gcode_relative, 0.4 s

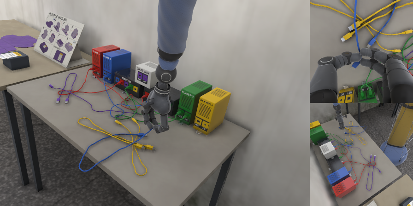R 337 -830 64, 9 6 -99, 83 55 11, 0, tips 0 -11 158, 15 6 160, -15 7 160. Base. Camera -518 -732 673, 86 -9 -50, -4 -99 11

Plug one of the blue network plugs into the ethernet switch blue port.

G91 G1 X45.5 Y34.2 Z60.5 A-2.1 B1.2 C6.7 S0.3
M100 (thumb) 0.0 2.0 -1.0
M100 (index) 0.0 -1.1 -0.9
M100 (middle) 0.0 -2.3 0.0
